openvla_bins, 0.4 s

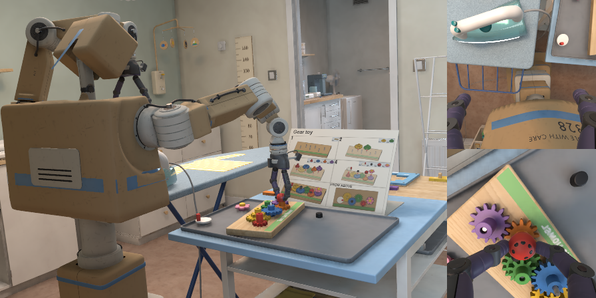R 195 158 1609, 8 99 15, 39 11 -92, 28, tips 0 -22 145, 0 23 146. L -302 -142 1562, 7 99 16, 86 2 -51, 126, tips 0 75 146, 0 -74 147. Base. Camera 489, -7 -99 -15

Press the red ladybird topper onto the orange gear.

128 133 128 128 128 128 27 128 128 128 128 128 128 127 128 128 128 128 128 255 128 128 128 128 128 128 128 128 128
